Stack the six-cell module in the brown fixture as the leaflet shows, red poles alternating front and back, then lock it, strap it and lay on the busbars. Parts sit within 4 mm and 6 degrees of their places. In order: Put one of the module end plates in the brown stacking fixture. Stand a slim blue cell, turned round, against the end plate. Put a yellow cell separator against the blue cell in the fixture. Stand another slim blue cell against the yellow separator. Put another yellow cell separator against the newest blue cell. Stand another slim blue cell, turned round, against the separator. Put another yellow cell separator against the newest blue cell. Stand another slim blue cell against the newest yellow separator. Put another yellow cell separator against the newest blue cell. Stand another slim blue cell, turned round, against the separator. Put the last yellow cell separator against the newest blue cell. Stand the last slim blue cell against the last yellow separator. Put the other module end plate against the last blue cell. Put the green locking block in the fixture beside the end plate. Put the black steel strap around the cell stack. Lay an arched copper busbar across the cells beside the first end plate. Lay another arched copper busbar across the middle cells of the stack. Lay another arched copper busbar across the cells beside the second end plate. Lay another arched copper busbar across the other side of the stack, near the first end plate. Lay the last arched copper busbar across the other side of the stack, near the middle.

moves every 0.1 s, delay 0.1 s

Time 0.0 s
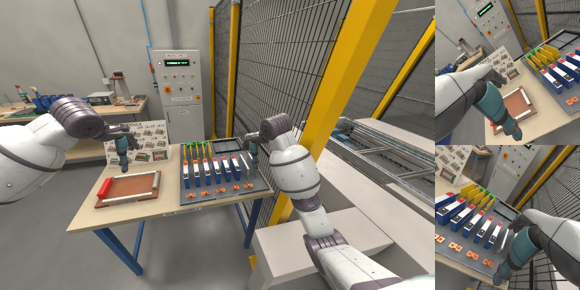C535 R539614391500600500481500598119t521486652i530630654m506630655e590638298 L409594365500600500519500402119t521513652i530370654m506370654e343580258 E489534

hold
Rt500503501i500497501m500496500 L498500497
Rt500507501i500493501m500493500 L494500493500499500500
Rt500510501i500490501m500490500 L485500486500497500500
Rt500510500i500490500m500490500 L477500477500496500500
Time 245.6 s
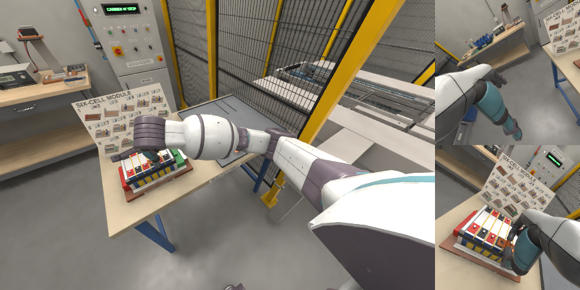C546 R435618342499600501447498585008t524537633i527575636m509556578e556599347 L342571247500600500574500433119t521514652i530370654m506370654e377495116 E472546

R457506482e455505494
R468507486
R479505491
R490505496
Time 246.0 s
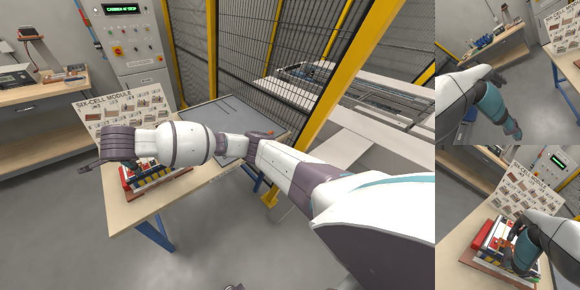C546 R416620335499600502447498585008t524537633i527575636m509556578e538601345 L342571247500600500574500433119t521514652i530370654m506370654e378495116 E472546

R497503499
hold
hold
hold
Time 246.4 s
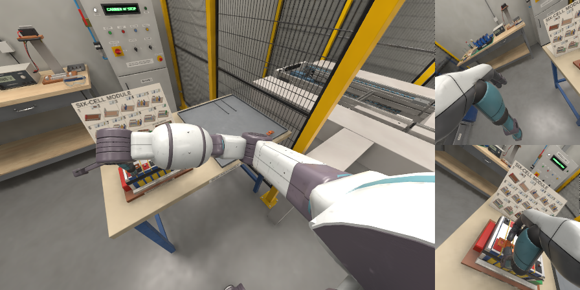C546 R414621334499600502447498585008t524537633i527575636m509556578e535602344 L342571247500600500574500433119t521514652i530370654m506370654e377495116 E472546

hold
hold
R500500500
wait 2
R499502501501501500500
R498505501501502500500
R498509501501502500500
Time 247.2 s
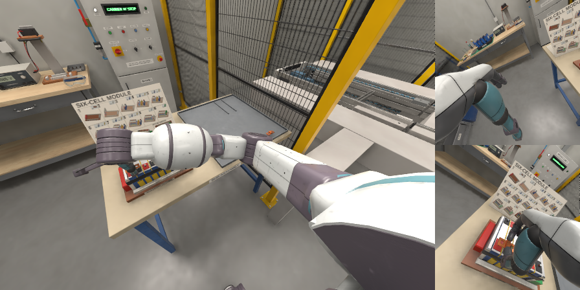C546 R414622334499600502447497585008t524537633i527575636m509556578e535602344 L342571247500600500574500433119t521514652i530370654m506370654e377495116 E472546

R499511501
R500510501
R500508501
hold
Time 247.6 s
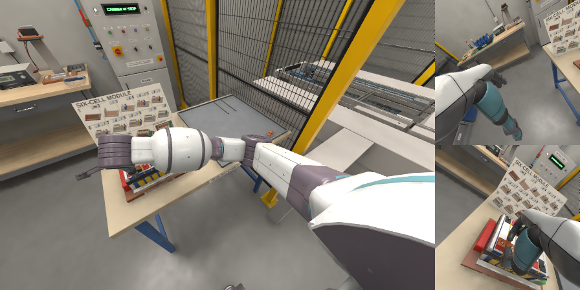C546 R414626335499600503449497586008t524537633i527575636m509556578e535604343 L342571247500600500574500433119t521514652i530370654m506370654e377495116 E472546

R500502500
hold
hold
Rt500503499i500497499
Rt500501500i500499500
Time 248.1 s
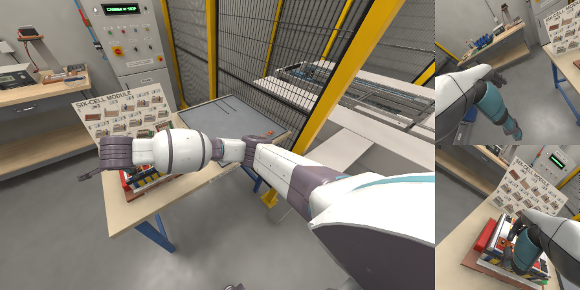C546 R414627335499600503449497586008t524537633i527575636m509556578e535604342 L342571247500600500574500433119t521514652i530370654m506370654e377495116 E472546

Rt500499500i500501500
R500500500
Rt500499500i500501500
Rt500498500i500501500
Rt500495500i499506500m500500501
Rt500492500i498512499m500499506
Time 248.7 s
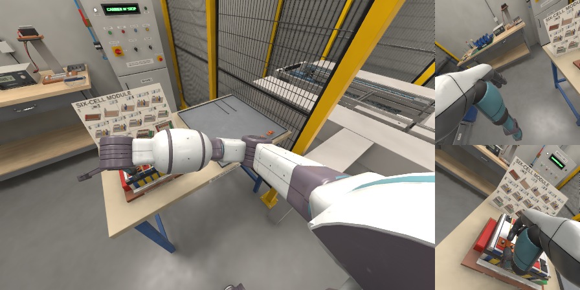C546 R414627335499600503449497586011t524535633i527576636m509556578e535604342 L342571247500600500574500433119t521514652i530370654m506370654e377495116 E472546

Rt500495500i499509499m500500507
Rt500499500i500504500m500500507
Rt500502500m500500507
Rt500502500i500499500m500499506
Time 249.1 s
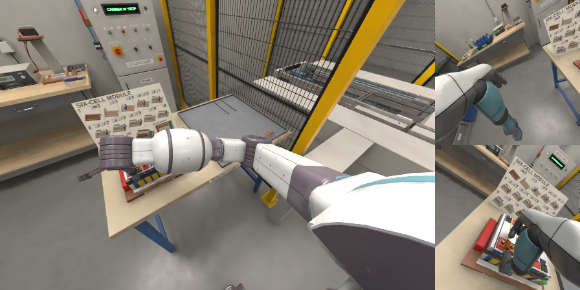C546 R414627335499600503449497586022t524528633i525587635m509556586e535604342 L342571247500600500574500433119t521514652i530370654m506370654e377495116 E472546

Rm500499505
R500499500t500501500
hold
hold
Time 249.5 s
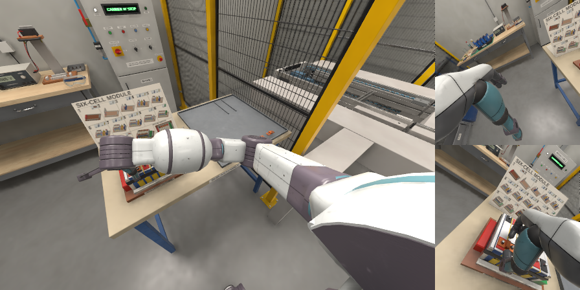C546 R414627335499600503449497586019t524530633i525586635m509554592e535604342 L342571247500600500574500433119t521514652i530370654m506370654e377495116 E472546

R500497500
R500492500
R506485503
R516480507e511489509
